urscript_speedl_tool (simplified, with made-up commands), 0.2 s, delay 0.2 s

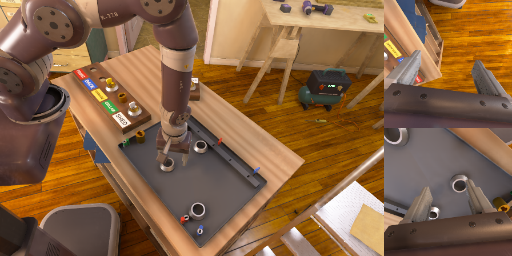R -13 627 407, 0 100 1, -99 0 12, 63. L -600 455 639, 0 100 0, -99 0 -11, 94. Base. Camera 1555, 6 76 65, 100 -7 0

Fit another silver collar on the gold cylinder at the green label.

right: speedl(in_tool([0.044, -0.036, 0.000, -0.02, 0.03, 0.04]), a=5)
right: rq_move(75)
left: speedl(in_tool([-0.001, 0.002, 0.001, 0.00, 0.00, 0.00]), a=5)
left: rq_move(0)
set_base([0.000, 0.000, 0.00])
